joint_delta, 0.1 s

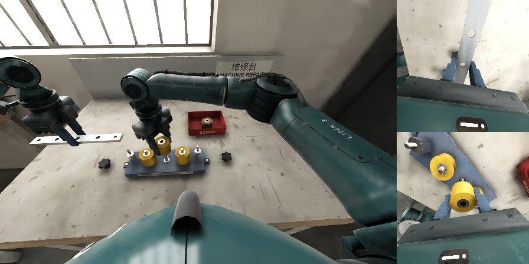R joints 91 -6 -88 75 94 -98 -158, 405 98 112, -8 -9 -99, 86 -51 -2, 51. L joints 88 71 -79 105 92 -100 -57, 425 369 145, -1 0 -100, 100 0 -1, 30. Torso joints 379. Base. Head -3 45. Camera 111 -5 460, 71 -4 -70, -6 -100 0

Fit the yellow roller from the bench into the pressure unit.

R492501496502493506500490 L500500500500500500500470 T502 B500500500
